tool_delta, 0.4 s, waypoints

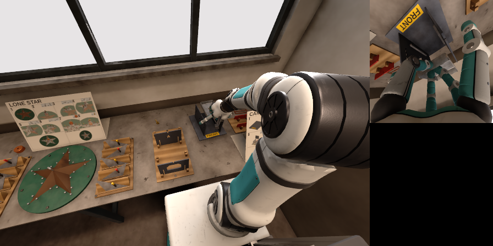R 168 577 557, -16 86 49, -25 -51 82, 1, tips 0 -7 142, 90 -29 145, 6 7 144, -6 7 143, -89 -29 145. Base. Camera 750, 0 76 65, 100 0 0

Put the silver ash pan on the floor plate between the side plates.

R498459568499499500499t500511493i500500500m488486487r512485486l500500500 B500500500
